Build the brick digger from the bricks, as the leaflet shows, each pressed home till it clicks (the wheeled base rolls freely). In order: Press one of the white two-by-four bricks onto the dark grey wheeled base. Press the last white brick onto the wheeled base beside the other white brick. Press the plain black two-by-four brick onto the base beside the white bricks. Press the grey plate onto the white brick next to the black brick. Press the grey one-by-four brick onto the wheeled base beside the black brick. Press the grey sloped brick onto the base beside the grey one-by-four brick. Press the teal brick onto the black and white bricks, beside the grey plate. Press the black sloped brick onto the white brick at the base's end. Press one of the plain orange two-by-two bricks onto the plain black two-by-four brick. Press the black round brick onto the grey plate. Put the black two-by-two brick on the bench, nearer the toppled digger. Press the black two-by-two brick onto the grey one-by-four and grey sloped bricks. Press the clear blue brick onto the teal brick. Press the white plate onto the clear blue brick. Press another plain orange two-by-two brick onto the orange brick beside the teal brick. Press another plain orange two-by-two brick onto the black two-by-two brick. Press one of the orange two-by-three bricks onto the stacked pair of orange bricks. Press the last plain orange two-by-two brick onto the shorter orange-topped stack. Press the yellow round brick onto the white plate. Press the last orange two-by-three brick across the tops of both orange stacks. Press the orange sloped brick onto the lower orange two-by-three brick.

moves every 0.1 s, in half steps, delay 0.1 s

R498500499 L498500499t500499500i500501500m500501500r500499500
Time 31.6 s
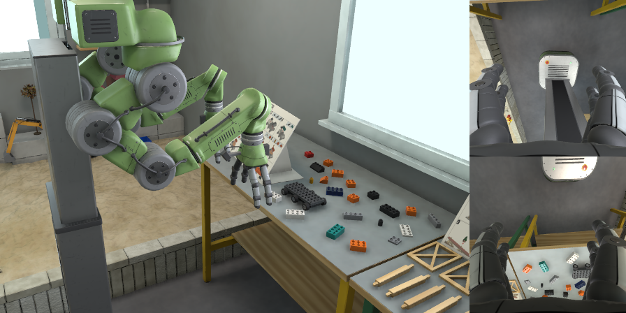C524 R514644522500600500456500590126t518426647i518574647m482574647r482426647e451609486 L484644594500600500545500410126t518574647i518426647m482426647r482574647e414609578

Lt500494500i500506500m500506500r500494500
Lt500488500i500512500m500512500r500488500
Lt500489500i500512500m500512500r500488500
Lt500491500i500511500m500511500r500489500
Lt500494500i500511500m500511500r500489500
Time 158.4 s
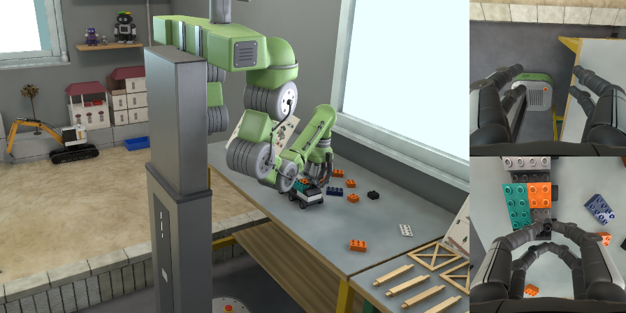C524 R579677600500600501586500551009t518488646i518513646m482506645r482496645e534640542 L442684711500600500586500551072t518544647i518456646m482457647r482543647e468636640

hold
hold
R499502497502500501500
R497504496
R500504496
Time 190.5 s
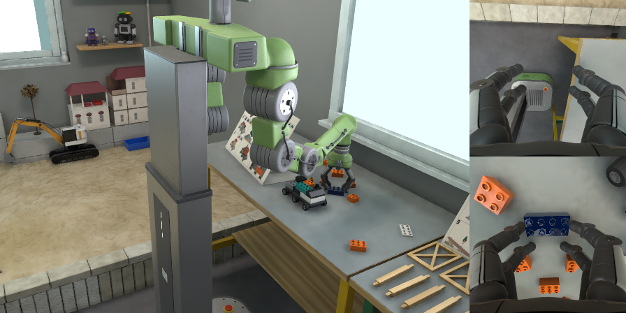C524 R603693625500600500403500526061t519461647i518538647m482527647r482472647e554638566 L442684711500600500586500551072t518544647i518456646m482457647r482543647e468636640

Rt500530492i500458485m500467485r500533485
Rm500476489r500524489
Rt500533490i500455483m500485494r500514494
Rm500488496r500512496
R499496497500502500500r500512495
R493480492500510500500
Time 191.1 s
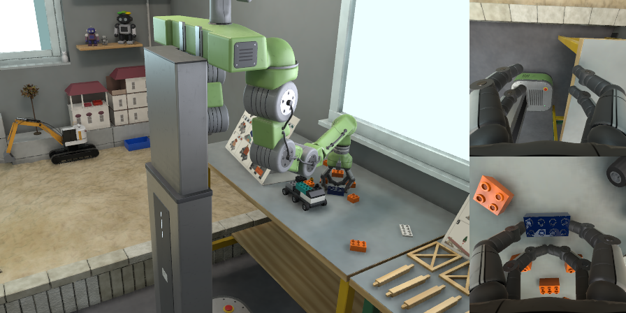C524 R603693625500600500403500526057t519463646i518536646m482505639r482494639e554639566 L442684711500600500586500551072t518544647i518456646m482457647r482543647e468636640

R482458486500522500500
R464436474500534500500
R446422461500542500500
R433416452500546500500
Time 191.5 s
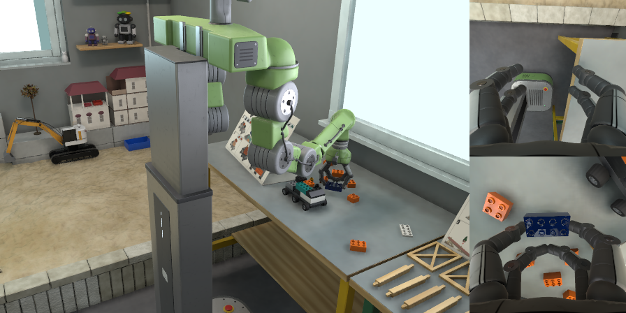C524 R600686623500600501408500540057t519463646i518536646m482505639r482494640e551638563 L443684711500600500586500551072t518544647i518456646m482457647r482543647e468636640

R424416447499548502500
R417420443498548504500
R415434442498550504500
R423474444498554504500e450470440
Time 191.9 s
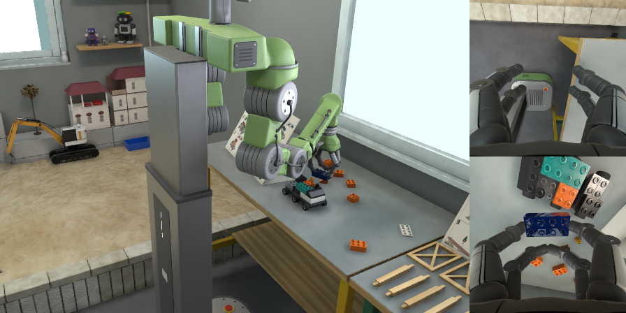C524 R584669612501600502426500568056t519463646i518536646m482505639r482494640e541634553 L442684711500600500586500551072t518544647i518456646m482457647r482543647e468636640

R436516453496552503500e454500445
R460542473496534503500
R483546489
R499528497
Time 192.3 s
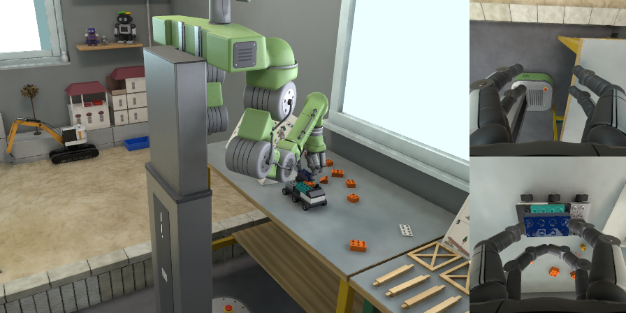C524 R571669604501600500453500588056t519463646i518536646m482505639r482494640e532634542 L442684711500600500586500551072t518544647i518456646m482457647r482543647e468636640

R501512498
hold
hold
R499504497e499496497
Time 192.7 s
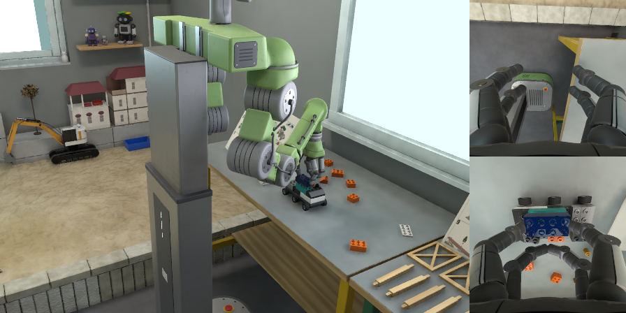C524 R571673604500600500453500588056t519463646i518536646m482505639r482494640e532636542 L442684711500600500586500551072t518544647i518456646m482457647r482543647e468636640

R499510497e497498496
R499510497e499500497
R501506498e497500496
R501504498e497496496
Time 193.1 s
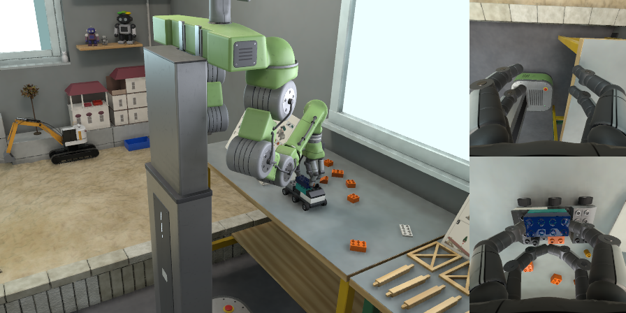C524 R571674604500600500453500588056t519463646i518536646m482505639r482494640e532636542 L442684711500600500586500551072t518544647i518456646m482457647r482543647e468636640

R499506497e497498496
R497514496e495504493
R497524494e494510490
R497532492e494514490
